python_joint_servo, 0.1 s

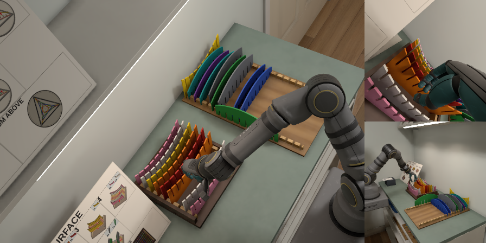R joints 32 39 67 115 -92 50 87, 500 140 136, 1 -9 -100, 100 -4 1, 13, tips 13 26 104, 17 52 106, 4 52 105. Torso joints 580. Base. Camera 10 623 1453, 40 -40 -83, -83 -55 -14
arm.servo_j([0.563, 0.687, 1.166, 2.007, -1.598, 0.875, 1.523])
arm.gripper.move(0.013)
arm.move_thumb(0.013, 0.026, 0.104)
arm.move_index(0.017, 0.052, 0.106)
arm.move_middle(0.004, 0.052, 0.105)
torso.move(0.580)
base.move(0.000, 0.000, 0.000)

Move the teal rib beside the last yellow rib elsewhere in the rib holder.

arm.servo_j([0.686, 0.622, 1.303, 1.955, -1.439, 0.899, 1.347])
